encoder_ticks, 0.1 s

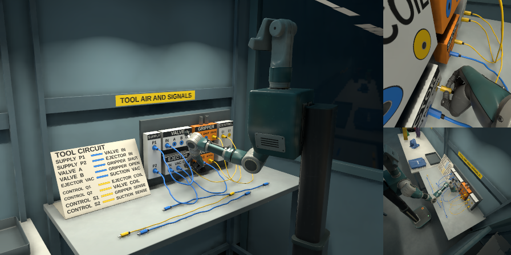R joints 28 12 -11 77 -12 -88 125, 643 -266 79, 55 15 -82, -26 -90 -34, 1, tips 18 34 107, 18 56 109, 7 45 63, -10 43 56, -22 42 51. Torso joints 853. Base. Camera -340 1050 661, 58 -79 -21, -81 -59 1
2367,2180,1927,2922,1914,1045,3471,1,18,34,107,18,56,109,7,45,63,-10,43,56,-22,42,51,853,0,0,2048

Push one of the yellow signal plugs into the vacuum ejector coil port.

2389,2178,1928,2891,1914,1057,3469,0,20,54,95,23,35,93,7,45,63,-10,43,56,-21,41,51,853,0,0,2048
